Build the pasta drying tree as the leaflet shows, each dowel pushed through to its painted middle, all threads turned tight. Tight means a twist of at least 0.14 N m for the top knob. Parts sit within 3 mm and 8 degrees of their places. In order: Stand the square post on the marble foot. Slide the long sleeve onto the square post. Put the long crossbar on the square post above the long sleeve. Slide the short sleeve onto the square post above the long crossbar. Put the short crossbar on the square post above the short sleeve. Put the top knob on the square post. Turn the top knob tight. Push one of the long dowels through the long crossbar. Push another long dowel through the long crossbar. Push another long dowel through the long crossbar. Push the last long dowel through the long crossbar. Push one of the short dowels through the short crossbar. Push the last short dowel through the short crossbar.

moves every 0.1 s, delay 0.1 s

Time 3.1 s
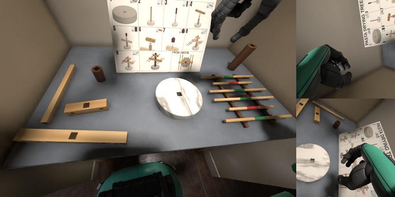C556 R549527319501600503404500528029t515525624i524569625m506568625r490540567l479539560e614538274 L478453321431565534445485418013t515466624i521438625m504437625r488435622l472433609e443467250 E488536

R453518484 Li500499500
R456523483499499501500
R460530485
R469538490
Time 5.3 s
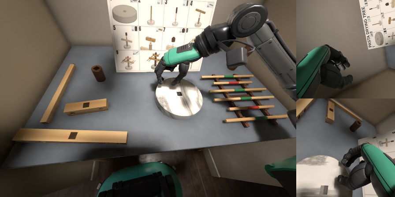C556 R524565314500600500403500524029t515525624i524569625m506568625r490540566l479539560e612551271 L479449319433564537442486420019t515470625i521436625m504436625r488435622l472433609e443466249 E488536

R500493499e497500500 L501493498e501498504
R500486499e496494498 L501485496501500500500e501494507
R500478499501500500500e495484495 L501478495e502487506
R500473498e496478495 L501473495e505483504
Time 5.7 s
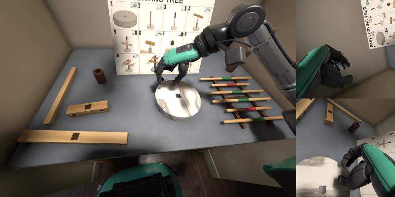C554 R523565317500600501403500523029t515525624i524569625m506568625r490540566l479539560e611553273 L479449320433564538442487420019t515470625i521436625m504436625r488435622l472433609e444469252 E488536

R500469498e494476496 L501469497e510480502
R500471500e495476495 L500471499e509479501
R500476500e496476494 L500476501e504480500
R500477500e497476493 L499478501e503480499
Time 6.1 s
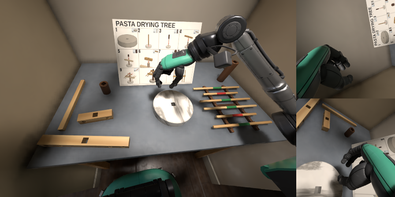C551 R522567323500600501403500523029t515525624i524569625m506568625r490540566l479539560e607557278 L477451326433564538442487420019t515470625i521436625m504436625r488435622l472433609e446475259 E488536

R500478500e497477494 L499478501e503480499
R500478500e497477494 L500479501e503481499
R499479500e497477494 L501479501e504481499
R500480500e497477494 L500480501e504481499
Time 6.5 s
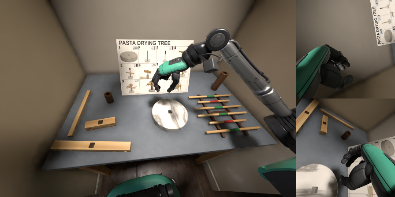C547 R520570329500600501403500523029t515525624i524569625m506568625r490540566l479539560e604560282 L476455332433564537442487419019t515470625i521436625m504436625r488435622l472433609e447479264 E488536

R500479501e497478495 L499480502e505482499
R500481501e496480495 L499481502e505483500
R499483500e496482494 L500484503e504485501
R500489500e497484493 L499489503499500500500e501489504
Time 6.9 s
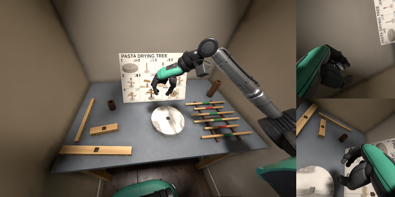C545 R519574334500600501403500523029t515525624i524569625m506568625r490540566l479539560e602563285 L475458337433564537443486419019t515470625i521436625m504436625r488435622l472433609e447483268 E488536

R500495500499500500500e497492496 L499496503e502497506
R500500501 L499500502
hold
hold
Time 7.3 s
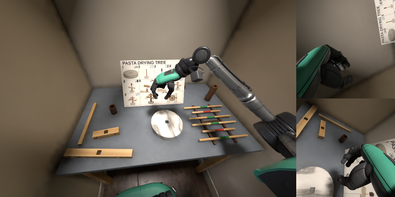C544 R519577336500600500403500522029t515525624i524569625m506568625r490540566l479539560e601565285 L474461340433564537443486419019t515470625i521436625m504436625r488435622l472433609e447487272 E488536

hold
hold
R500498499 B497501503
B487506515
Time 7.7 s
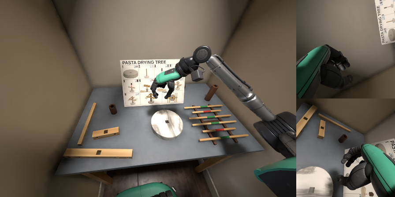C544 R519577336500600500403500522029t515525624i524569625m506568625r490540566l479539560e601565285 L474461340433564537443486419019t515470625i521436625m504436625r488435622l472433609e447487271 E488536

B472513532
B459519547
B452521554
B453521553
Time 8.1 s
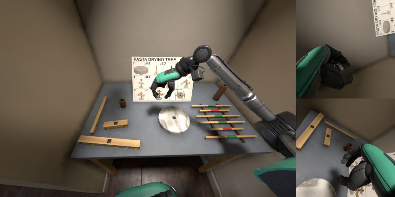C544 R519577335500600500403500522029t515525624i524569625m506568625r490540566l479539560e601565285 L474461340433564536443486419019t515470625i521436625m504436625r488435622l472433609e448486271 E488536

B461517545
B476511529
B492505515
B502506517
